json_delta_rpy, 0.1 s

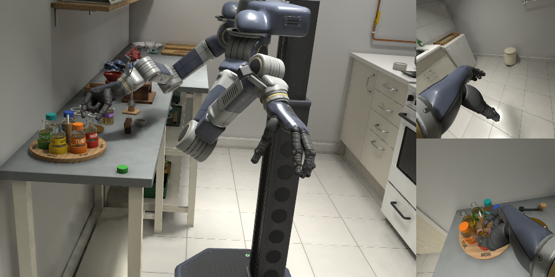R 542 142 114, 26 67 -69, 93 -37 0, 20, tips 15 22 124, 15 71 125, 7 44 72, -10 40 63, -22 40 57. L 63 646 184, 24 34 -91, 64 -76 -12, 96, tips 15 12 123, 21 -106 124, 4 -106 125, -13 -107 122, -28 -104 102. Base. Camera 289 1512 546, -8 -94 -34, -100 6 7

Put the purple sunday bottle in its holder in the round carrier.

{"right": {"position": {"x": -1.8, "y": -22.1, "z": 1.3}, "rotation": {"roll": -0.4, "pitch": 0.1, "yaw": 0.2}, "grip": 0.27, "thumb": {"thumb_x": 0.1, "thumb_y": -3.0, "thumb_z": 0.0}, "index": {"index_x": 0.1, "index_y": 3.1, "index_z": 0.0}}}
